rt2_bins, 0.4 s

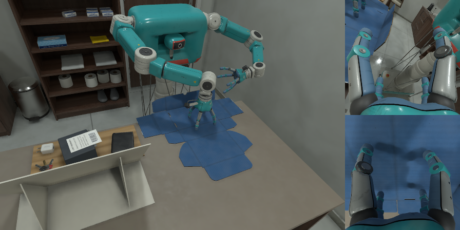R 543 -23 846, 0 0 -100, -71 71 0, 123, tips 0 -71 125, 56 0 128, 0 65 126, -71 0 124. L 350 222 906, -17 -95 -26, -28 -20 94, 126, tips 0 73 123, 73 0 123, 0 -73 123, -73 0 123. Base. Camera 1187 -490 1531, -68 33 -65, 39 92 6

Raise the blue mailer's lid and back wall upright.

0 99 123 132 127 129 128 1 128 126 127 142 128 124 128 133 126 126 128 127 195 123 143 153 151 169 0 128 128 128 128 128 128 128 128 128 128 128 128 128 128 128
